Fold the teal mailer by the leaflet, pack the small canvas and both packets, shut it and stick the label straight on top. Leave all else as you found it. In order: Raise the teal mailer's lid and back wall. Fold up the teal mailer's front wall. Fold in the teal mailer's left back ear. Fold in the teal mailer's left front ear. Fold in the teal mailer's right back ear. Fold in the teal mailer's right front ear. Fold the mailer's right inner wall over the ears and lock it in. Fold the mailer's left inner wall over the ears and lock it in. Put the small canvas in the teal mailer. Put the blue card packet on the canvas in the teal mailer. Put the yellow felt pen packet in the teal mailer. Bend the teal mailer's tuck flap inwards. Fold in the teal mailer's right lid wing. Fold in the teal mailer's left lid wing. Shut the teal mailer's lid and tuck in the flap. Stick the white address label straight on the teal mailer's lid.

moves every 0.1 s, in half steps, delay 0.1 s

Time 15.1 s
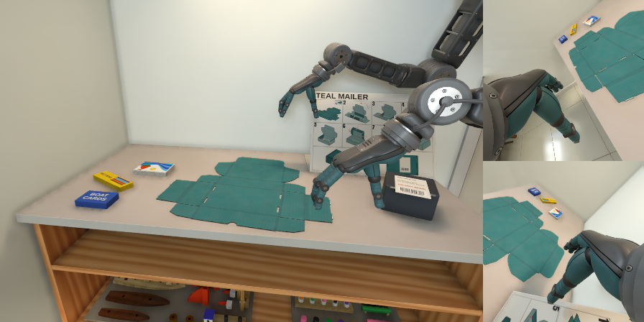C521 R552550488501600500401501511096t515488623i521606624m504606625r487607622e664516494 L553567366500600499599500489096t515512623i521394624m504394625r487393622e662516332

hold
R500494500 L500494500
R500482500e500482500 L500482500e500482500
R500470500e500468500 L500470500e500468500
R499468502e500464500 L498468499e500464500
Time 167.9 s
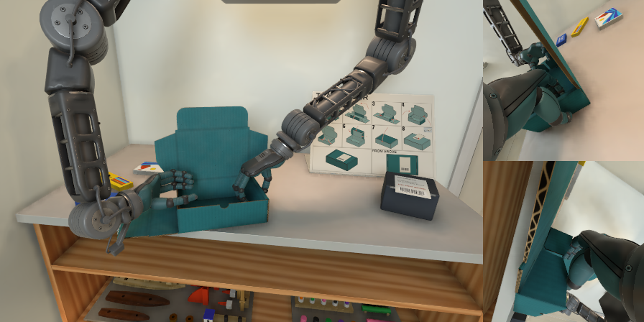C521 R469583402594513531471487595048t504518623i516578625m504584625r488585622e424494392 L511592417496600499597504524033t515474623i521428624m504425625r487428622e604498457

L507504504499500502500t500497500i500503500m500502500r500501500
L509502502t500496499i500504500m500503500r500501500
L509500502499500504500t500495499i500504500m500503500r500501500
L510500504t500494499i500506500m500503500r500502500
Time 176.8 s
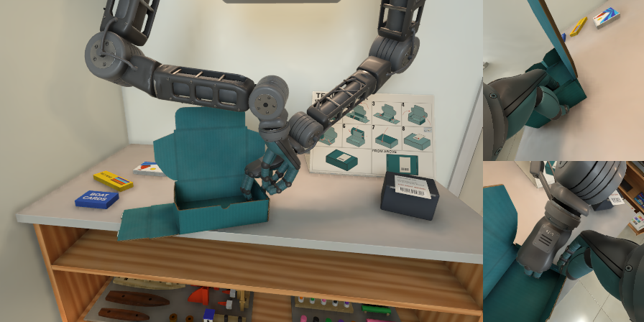C521 R517575402460592503588537528000t514544622i522553625m504552625r488550622e431506413 L513593418494600498597506524004t515459623i521441625m504440624r487440620e606498456

hold
hold
R498506499500498500500i499498499
R498510499500496500500
R498508499500496500500
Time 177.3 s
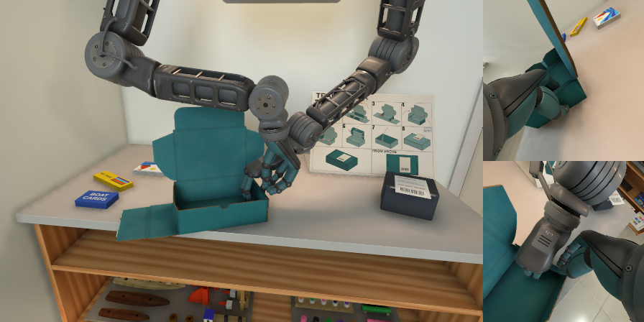C521 R517576402460592503588537529000t514544623i522553626m504552625r488550622e431506413 L513593418494600498597506524004t515459623i521441625m504440624r487440620e606498456

hold
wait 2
Rt501500500r500501500
R500502500t501497500i500501500m500502500r500503500
Rt501494501i500503500m500503500r500505500
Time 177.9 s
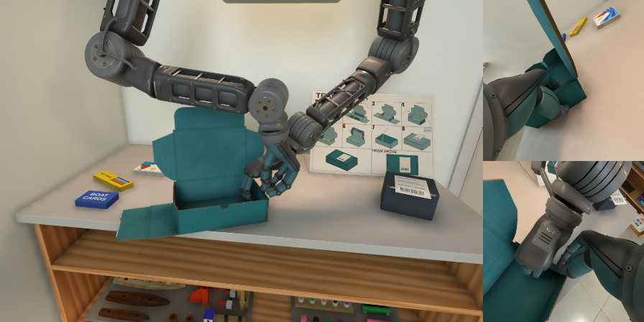C521 R517577401460592502588537530000t514544623i521553626m504552625r488551622e431506412 L513593418494600498597506524004t515459623i521441625m504440624r487440620e606498456

Rt501493501i500503500m500504500r500505500
Rt501496501
hold
Lt501476488i499517493r501503499
R500502500
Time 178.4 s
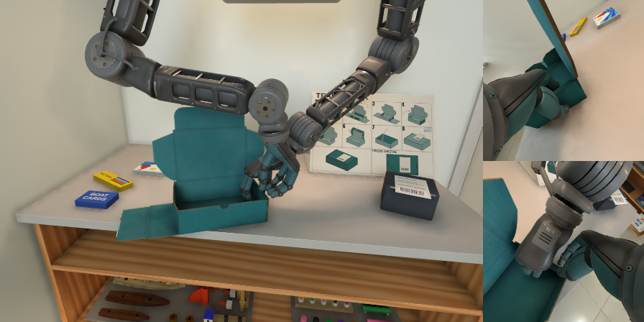C521 R517577401460592502588537530004t515538624i521556626m504556625r488556622e431506412 L513593418494600498597506524004t515459623i521441625m504440624r487440620e606498456

R502502501
R502502501
R503504500
hold
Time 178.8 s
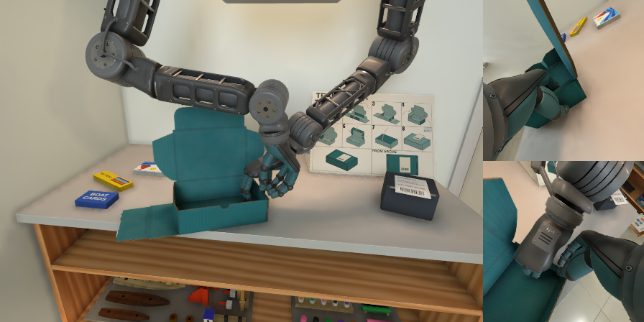C521 R517577402460592502588537530004t515538624i521556626m504556625r488556622e432506413 L513593418494600498597506524004t515459622i520441625m504440624r488440620e606498456

R500506500
R500508500
R497512500
R497512500
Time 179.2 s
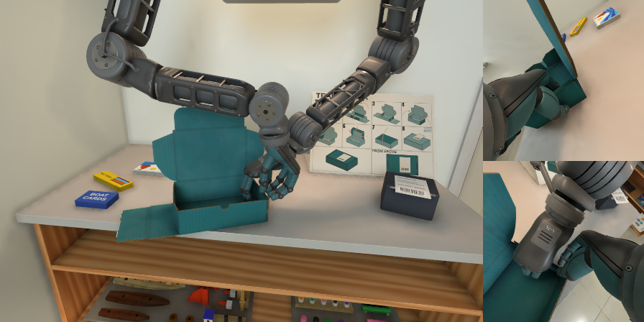C521 R517579401460592502588537530004t515538624i521556626m504556625r488556622e432506413 L513593418494600498597506524004t515459622i520441625m504440624r488440620e606498456

R494512498
R494512498
R493512499
Rt499501500
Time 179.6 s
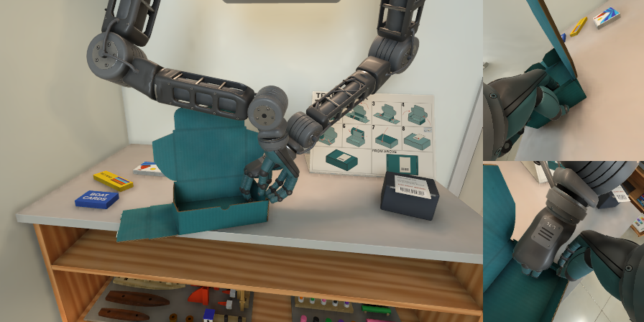C521 R517581401460592502588537530005t516536624i521556626m504556625r488556622e432506413 L513593418494600498597506524003t515459622i520441625m504440625r488440620e606498456

Rt499502500
hold
Rt499504500
Rt499504499
Rm499501501
Rt500505499
R496506499
Rt500505499
R496502499t500506498
R497496500i499500500
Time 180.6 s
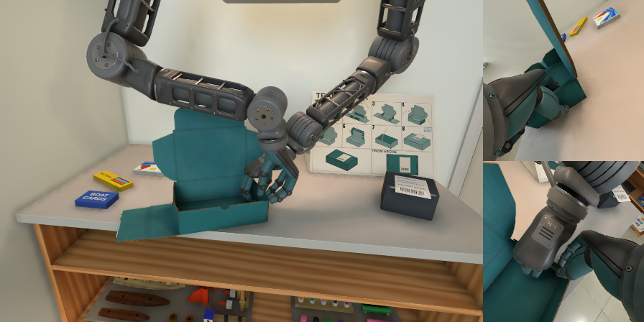C521 R517581401461592502588537530006t515536625i521556626m503556625r488556622e432506413 L513593418494600498597506524003t515459622i520441625m504440625r488440620e606498456

R500490500m501500501
R503488500500498500500t500505498
R503488500i500498499
Rm500498499
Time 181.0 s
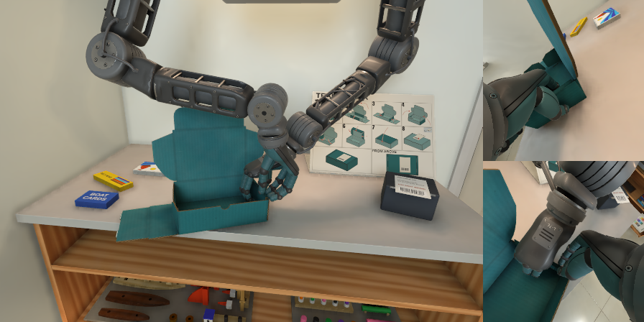C521 R517579401460592502588537531003t515540624i520557626m504558627r488557622e432506413 L513593418494600498597506524003t515459622i520441625m504440625r488440620e606498456

Rt500498501
Rt500500501i501496500m500493499r500495500
Rr500494500
Rt500503500i500496500
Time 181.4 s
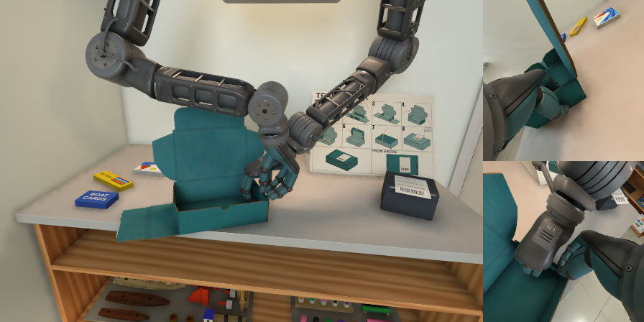C521 R517578401460592502587537531000t515540624i521554625m504554626r488554622e432506413 L513593418494600498597506524004t515459622i520441625m504440625r488440621e606498456

Rt500499500i499500500m500498499r500495499
R500502500t501504498i499498499m500498498
R498506499t501509497i500495498m500497498
R497510497t502512495i500493497m500496497r500499500
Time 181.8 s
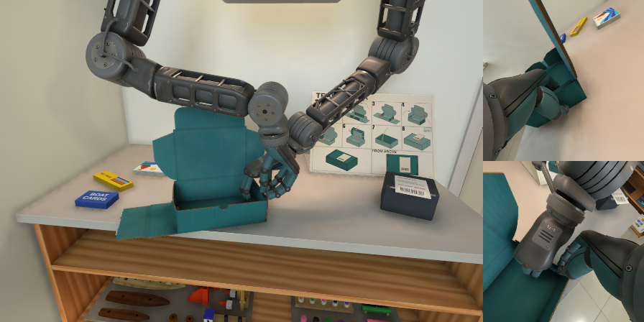C521 R517579401460592502588537531000t515541623i520553625m504552626r488548621e432506413 L512593418494600498597506524004t515459622i520441625m504440625r488440621e606498456

R494512498t501504499i500497499m500498499
R491516498t500502499i500499499
R489522498t501507498i499496498m500498499
R484526497t501511496i499493497m500497499r500503500
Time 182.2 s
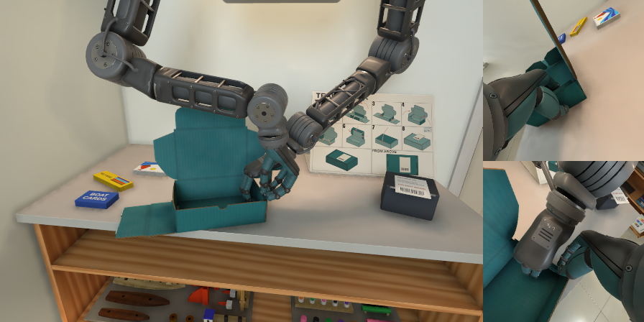C521 R517579401461592502588537531000t516542623i521553625m504550624r488548621e432506413 L513593418494600498597506524004t514459622i520441625m504440625r488439621e606498456

R481530497r500501500
R481532497t499506498i500497499m500499500r500499500 Lt502478489
R479532497t499505499
Rt499504499i500498499
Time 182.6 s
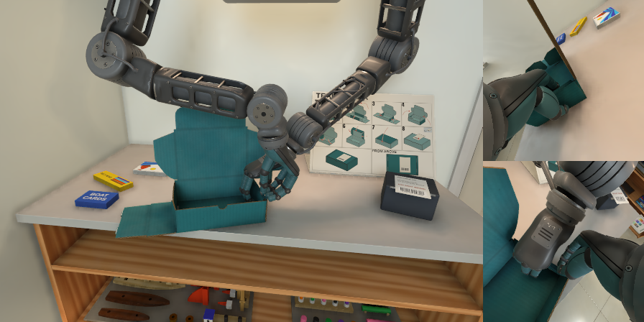C521 R517580401461592502588536531000t517541623i521552625m504550624r488548621e432506413 L513593418495600498597506524004t514458622i520440625m504439625r488439621e606498456

Rm500500501
hold
hold
R480532498 Lt502482492i501517494r500505498
R479534497 Lt501488495i501512496m500505498r500504498
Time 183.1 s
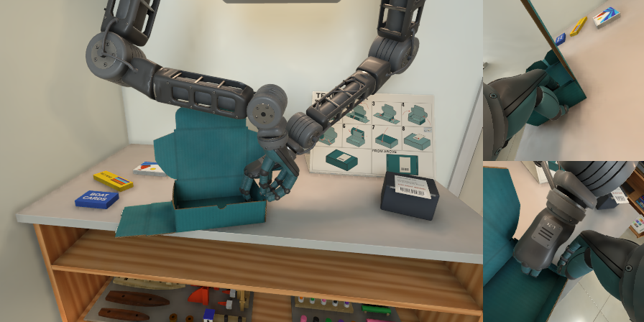C521 R517580401461592501588536531000t517541623i521552624m504549624r488547621e432506413 L513593417495600498597506524004t514458622i520440625m504439625r488438621e606498456

R476536497 Lt500496499i500504499m500502500r500501500
R474538499e491498498 Lt500501500i498499500m500499500r500499500
R474540499 Lt500503500i499497500m500497500r500497500
R473542497 Li499496499m500496499r500496500
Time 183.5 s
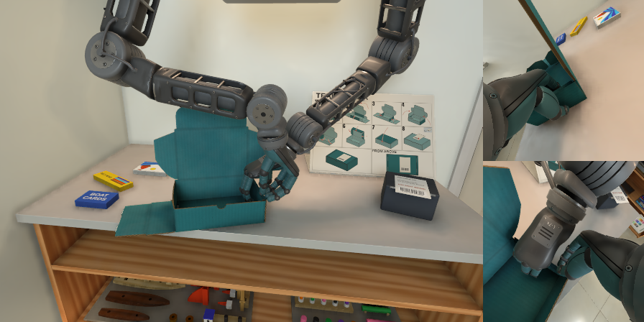C521 R517580400461592501588536531000t517541623i521552624m504549624r488547621e431506412 L513593417495600498597506524007t514460622i521439626m504438626r487437622e606498456

Lt500502500
Lr500499500
R474542499 L498498499t500504500i500501500m500501500r500502500
Lt500506501r500502500
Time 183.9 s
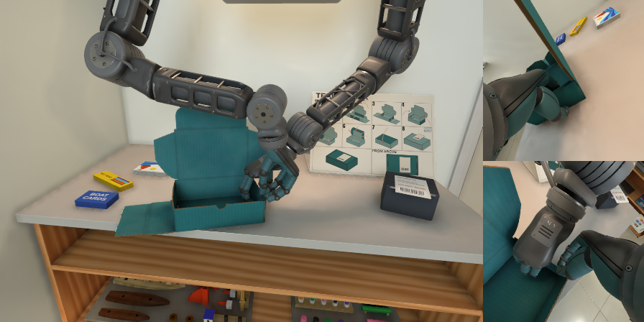C521 R517580400461592501588537531000t517541623i521552624m504549624r488547621e431506412 L513593418495600499597506524012t514462622i520435625m504434625r487434621e606498456

Lt500506502i501501501r500501500
Rm500501500
L497498500
Lt501501500
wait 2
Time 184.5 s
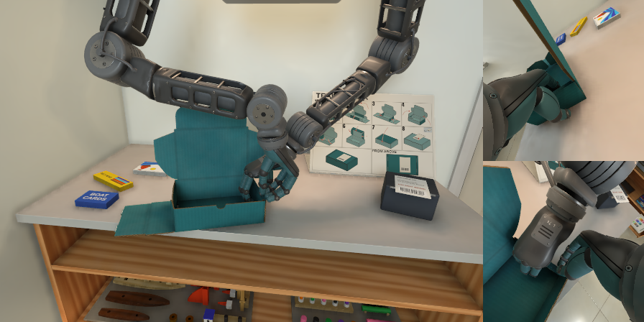C521 R517580400461592501588537531000t517541623i521552624m504549624r488547621e431506412 L513593418495600498597506524018t515469624i521436626m504436625r487435622e606498456

R479532500 Lt500501500i500499500
R483522504
R489508504
R492492503502502501500 Lt500501500
R496466499501510498500
R494444495500516497500i500498500r500501500
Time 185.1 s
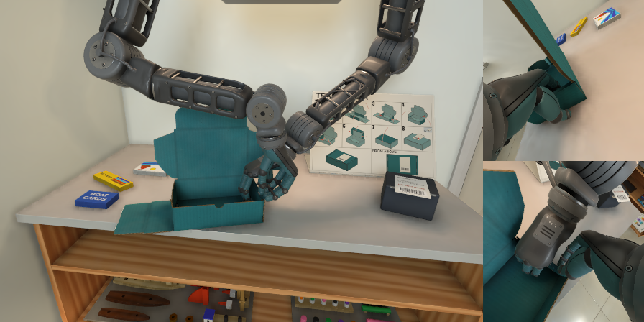C521 R515579401460592501587538531000t515542623i521553625m504550624r488547621e431506412 L512593418494600498597506524019t515470624i521435626m504436625r487435622e606498456

R467450489498514490500t500494501i500507501m500509502r499510502
R434468484496508483500t499476502i500522502m499526503r499524503
R404484482494504476500t500463502i501532501m500535501r498540500e386436530
R394494481491500471500t500468500i500525500m500526499r500531499e380420536
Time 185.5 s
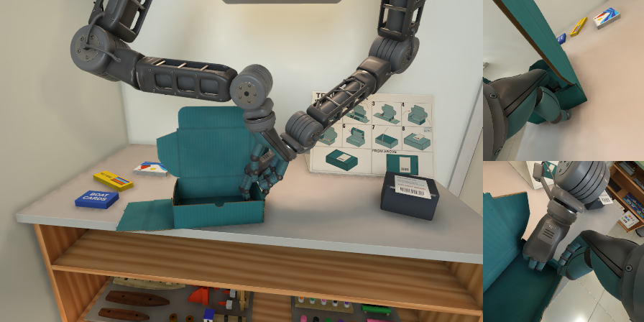C521 R509570399466594503592532522009t515536624i521560626m504560626r487557623e420502416 L513593418494600499597506524020t515471624i521435626m504436625r487435622e606498456

R402498481490500472500i500517499m501514499r501518498e397418535
R420502485493500478500t500493499m500507499r502507499
R454502489495500488500i500504499r501503499
R483502495
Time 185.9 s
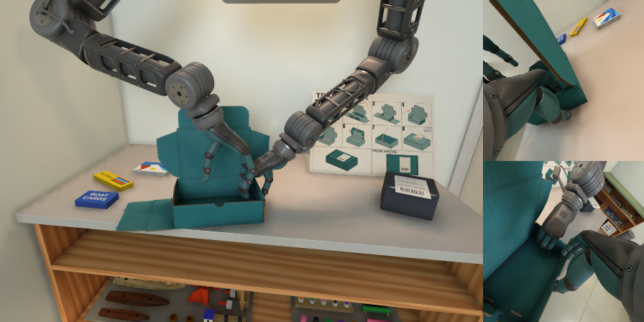C521 R490569395485599498597516520068t515505625i521588626m504587626r487588622e399486422 L512593418494600499597506524020t515471624i521435626m504436625r487435622e606498456

Rm500501500
hold
hold
hold
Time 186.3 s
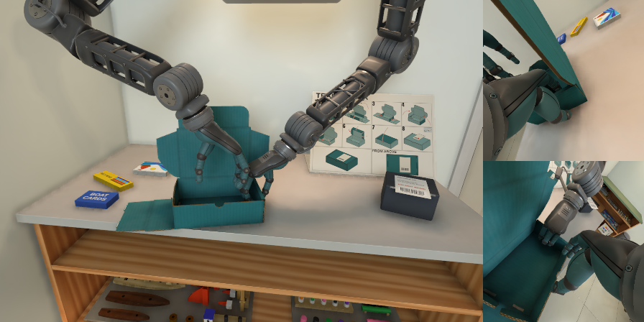C521 R488569394486599497597514520070t515504625i521589625m504589625r488590622e397484423 L513593418494600498597506524020t515471624i521435626m504436625r487435622e606498456

hold
hold
R500502500
R500504500
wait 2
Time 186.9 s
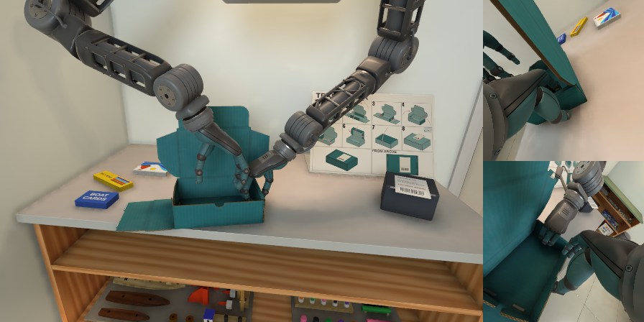C521 R488569394486599497597514520070t515504625i521589625m504589625r488590622e397484423 L513593418494600498597506524020t515471624i521435626m504436625r487435622e606498456

hold
R485502492504502498500t500511500i500488500m500488500r500488500 L498500499500504500500t500496500i500506499m500505500r500505500
R468504485510504498500 L498500499500508500500
R453504477513508498500t500511500i500494500r500489500 L497502497500512497500i500505500r500505500
R447504475513508498500t500503500i500496500m500496500r500496500 L498502499500512497500t500497500i500504500m500505500r500505500
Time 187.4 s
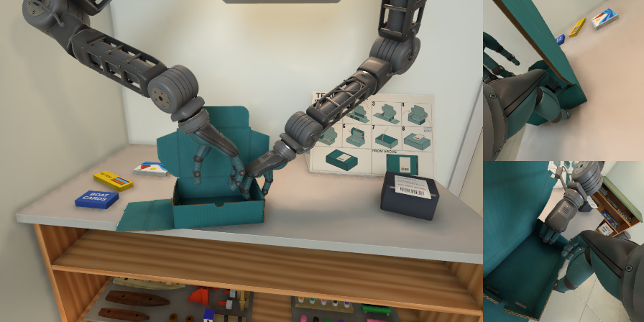C521 R485570393487599500597513519054t515511625i521580625m504581626r488581622e396483423 L512593417494600498597506522013t515468624i521440625m504439625r487439622e607498455

R442504473513510498500t500503500i500498500 L498502499501512498500t500497500i500504500m500505500r500505500
R439504470514510496500m500498500 L500500497501510498500t500497500i500505500m500505500r500505500
R436506467517510496500t500509498i500494499m500497499 L508500494t500501500i500503500m500500499r500505500
R436508467517512496500t500501500i499500500m500501500 L515502495500504500500t501488496i499505498m500502498
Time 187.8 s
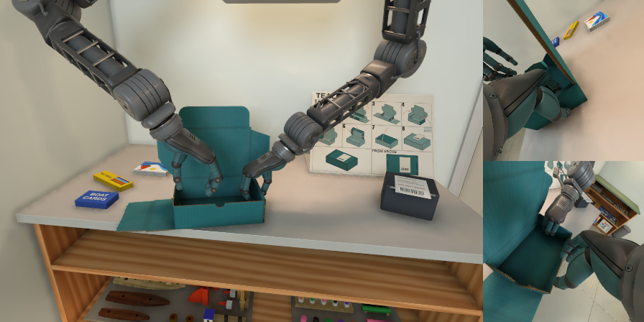C521 R473570388489599510599509514045t515516625i521577625m504577626r488577622e392477423 L512593417496600499599504514008t515467624i521444625m504444626r487444622e608500450

R437510471517512496500t500499500i500501500m500501500 L528502487500504500500t503475490i499511495m500505497r501503499
R440512471517512496500 L537502482500506500500t504466484i499516492m501509496r501505498
R444514472515510498500 L544500480500506500500t503469486i499517492
R452516476515510498500 L544500480500506500500i499519491m501509496
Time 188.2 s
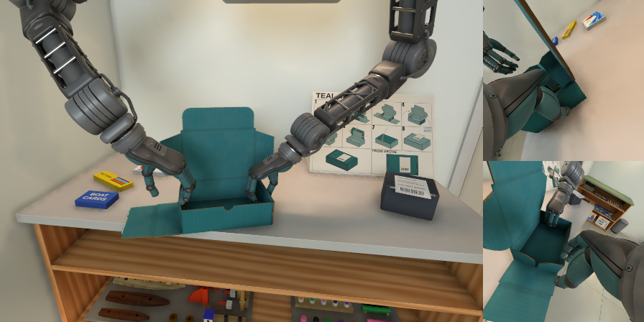C521 R460572382494597523600505506044t515518624i521576625m504577625r488577622e391475422 L517593415496600499599504510004t516463623i521444625m504445624r488447622e614500446

R458520481515510498500 L539500483500506500500t502470486
R461526481515510498500 L532502485
R464530484518510497500 L525500487500504500500
R465532485518512497500 L518500492t501477490i500515494m500506497r500502499
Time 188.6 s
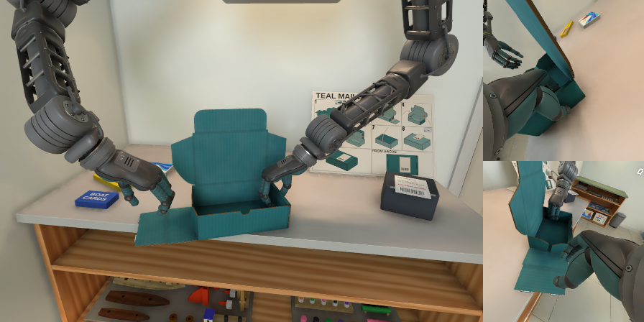C521 R451576378498594534600503499044t515517624i521577625m504577625r488577622e393477419 L525593411496600499600504506003t516463624i520444625m505446624r488448621e621499439

R468534485518512497500 L510500495t500492497i500505498m500502499r500501500
R468534485515512498500 Lt500501500i500499500m500499500r500499500
R471534488515510498500 Lt500503500i500497500m500497500r500497500
R472534489515510498500 Lt500505500i500495500m500495500r500496500
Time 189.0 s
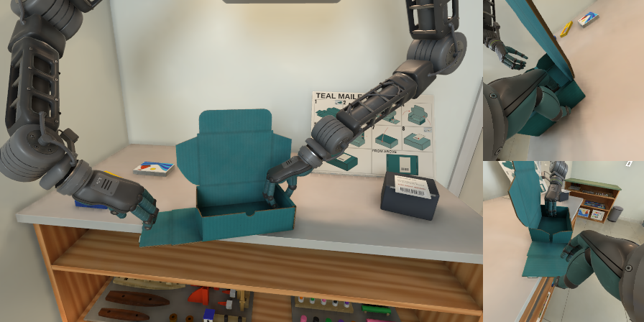C521 R444583376503589546600501491044t515517624i521577625m504577625r488577622e398482415 L527593410496600499600504505005t517464624i520443625m504445624r488448622e624498437

R477532490515510498500 Lt499516500i500483500m500484501r500479500
R480528490513508498500 L500500500t499528500i500476500m500473501r500468500
R481524491510506498500 L503488497502502501500t499527500i500473500m500476501r500472500
R484520494508506499500 L505472491503504500500i501483500m500483500
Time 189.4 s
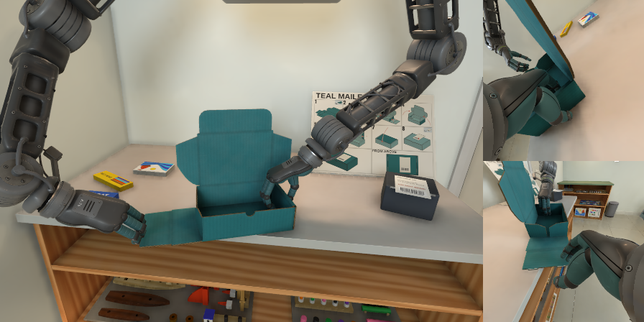C521 R439589374509583555599500484044t515517624i521577625m504577625r488577622e404488409 L527593410496600499600504505036t516479624i520427626m504429625r487429622e624498437

R493512496 L507454483503508500500t499507500m500490500r500491500
L504440480506512500500
L499436477506514500500e518496471
R500500500500500500500 L486442477507516498500
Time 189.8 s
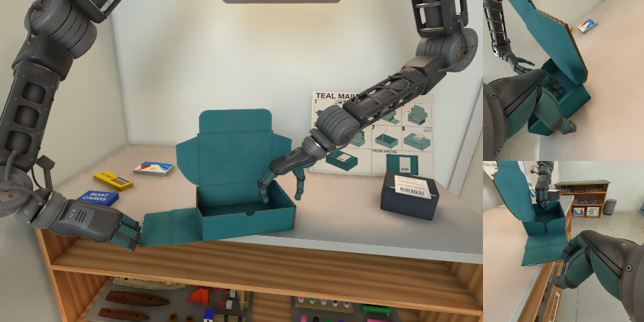C521 R437592373511581558598500481044t515517624i521577625m504577625r488577622e408490407 L528584407496600502600504500071t515497624i521410626m504411626r487410622e628497433

R499500502 L460456478510520498500
L436470476511524499500
L423484475511524499500
L426500481511520499500
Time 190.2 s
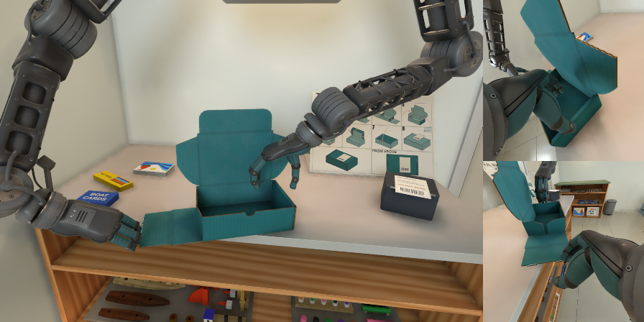C521 R437592373511581558598500481044t515517624i521577625m504577625r488577622e408490407 L521575402498600509599503486071t515497624i521410626m504410626r487409622e624501425

L448520489507512501500
L473538495
R502500501 L494552500
L503558503
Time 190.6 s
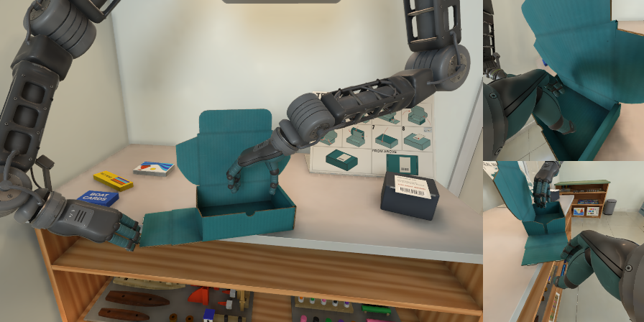C521 R437592373511581558598500481044t515517624i521577625m504577625r488577622e408490407 L510578400499599514597504477071t515497624i521410626m504410626r487409622e613508417

L507558501
L507552501498500499500
L507544501498500496500
L504538501499500492500
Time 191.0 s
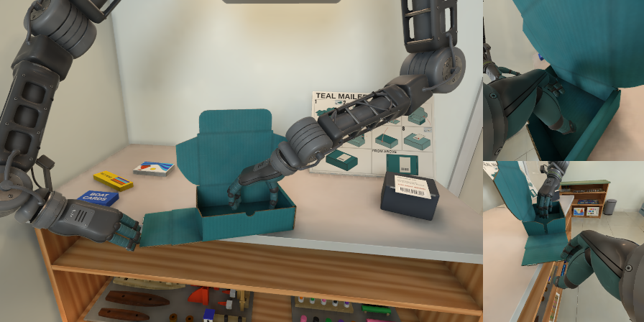C521 R437592373511581558598500481044t515517624i521577625m504577625r488577622e408490407 L511590400499599514597504477071t515497624i521410626m504410626r487409622e610509416

L503530500499500489500
L503522500499500489500
L508522499498500490500m499498501
Lm498497502
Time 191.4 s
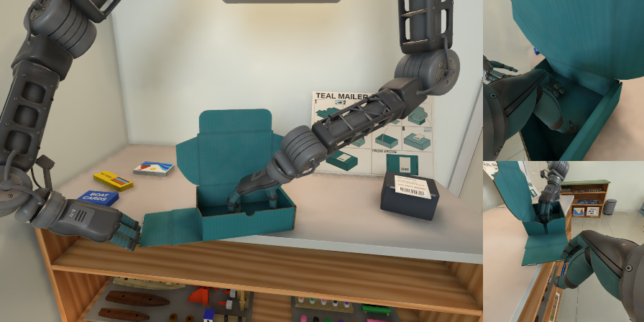C521 R437592373511581558598500481044t515517624i521577625m504577625r488577622e408490407 L511594400504599513597499477070t515497624i521410626m505412624r488410622e607510416

hold
Lm497496503r499500500
hold
Lm497495503
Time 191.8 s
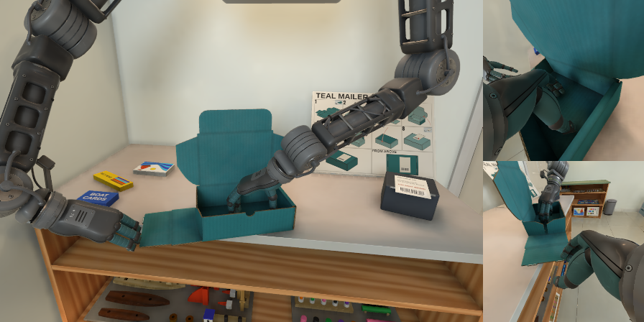C521 R437592373511581558598500481044t515517624i521577625m504577625r488577622e408490407 L511594400503599513597500477070t515497624i521410626m505412623r488410621e607510416

Lm497495504
Lm496494504
R498498499
Lm496493504
Lm496492504
hold
Lm496491504
hold
R498496499 L508522499m497490503
Re489500504 Lm497490503e492512506
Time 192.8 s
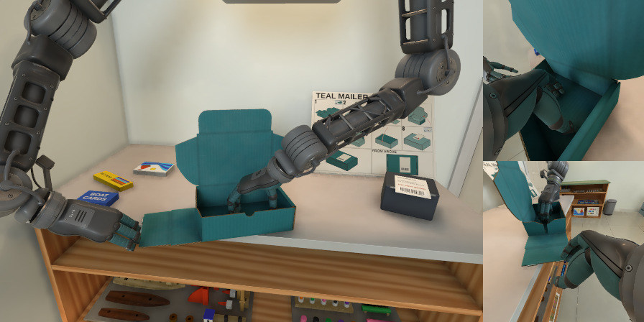C521 R437592373511581558598500481044t515517624i521577625m504577625r488577622e408490407 L511594400503599513597500477070t515497624i521410626m504412625r487410621e607510416

Re479506508 Le496522507
Re475512513 L510522501m497490503e500530506
Re474514514 Le502534504
Re474514514 L510522501e500534503
